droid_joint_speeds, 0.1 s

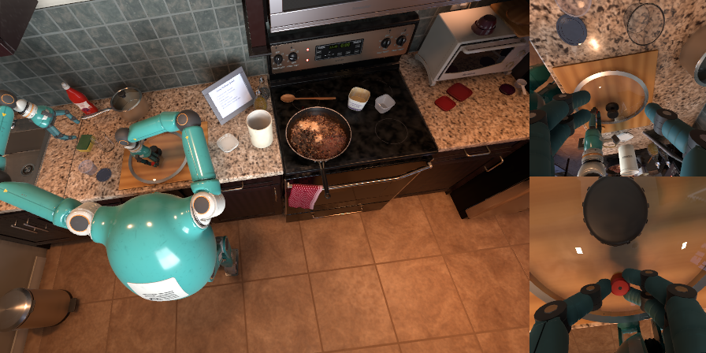R joints 131 26 -90 94 -67 76 5, 381 100 55, 0 -1 -100, -7 -100 1, 10, tips 0 -14 144, 12 13 146, -12 13 146. L joints 146 92 -108 79 -47 97 9, 475 362 267, 7 -38 -92, 98 -15 13, 60, tips 0 39 146, 12 -38 147, -12 -38 147. Torso joints 437. Base. Camera -285 -486 1124, 44 3 -90, -9 -99 -8

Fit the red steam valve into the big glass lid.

[0.00, 0.00, 0.00, 0.00, 0.00, 0.00, 0.00, 1.00, 0.000, -0.130, 0.090, 0.000, 0.120, 0.060, 0.000, 0.110, 0.060, 0.00, 0.00, 0.00, 0.00, 0.00, 0.00, 0.00, 0.52, 0.000, 0.000, 0.000, 0.000, 0.000, 0.000, 0.000, 0.000, 0.000, 0.000, 0.000, 0.000, 0.00]
